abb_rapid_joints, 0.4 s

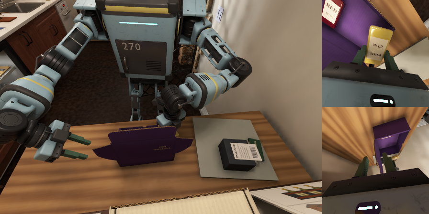R joints 85 12 -48 34 90 -93 -83, 616 -115 1029, -13 63 -76, -98 -18 2, 41. L joints 81 37 -79 99 74 -92 98, 464 176 947, 0 1 -100, -62 79 1, 50. Torso joints 504. Base. Camera 819 153 1495, -67 -4 -74, -8 100 2
T_ROB_R: MoveAbsJ [84.8,11.8,-48.2,34.0,89.6,-93.4,-82.8], vmax, fine, tool0;
T_ROB_R: g_MoveTo 40.5;
T_ROB_L: MoveAbsJ [81.0,36.6,-78.6,98.5,74.1,-91.9,98.3], vmax, fine, tool0;
T_ROB_L: g_MoveTo 49.6;
Set_torso [503.8];
Set_base [0.0,0.0,0.0];

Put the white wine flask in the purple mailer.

T_ROB_R: MoveAbsJ [84.7,11.8,-48.2,34.2,89.6,-93.4,-82.6], vmax, fine, tool0;
T_ROB_L: MoveAbsJ [82.6,20.9,-80.8,83.9,72.7,-90.5,76.8], vmax, fine, tool0;
T_ROB_L: g_MoveTo 45.6;
